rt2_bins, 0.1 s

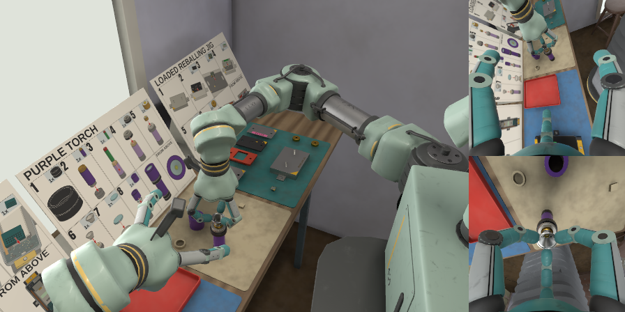R 454 -203 110, 0 0 -100, -86 -51 0, 26, tips 0 -21 132, 18 11 132, -19 11 132. L 450 22 282, -3 -80 -60, -100 0 5, 142, tips 0 82 147, 71 -41 147, -71 -41 147. Camera 233 420 794, 22 -76 -61, -96 -27 -1

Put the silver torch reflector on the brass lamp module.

0 128 128 128 128 128 128 235 128 128 128 128 128 128 128 128 128 128 128 128 128 128 128 0 128 128 128 128 128 128 128 128 128
